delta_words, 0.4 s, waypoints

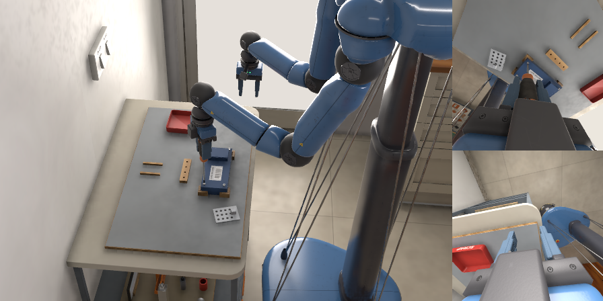R 91 1367 1844, 0 100 0, 99 0 -10, 50. L -66 1272 1404, 0 100 0, -41 0 91, 33. Base. Camera 1468, 0 67 74, 100 0 0

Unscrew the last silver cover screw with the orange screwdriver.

R right 0 L near 1 cw 53 close 33 B500500500
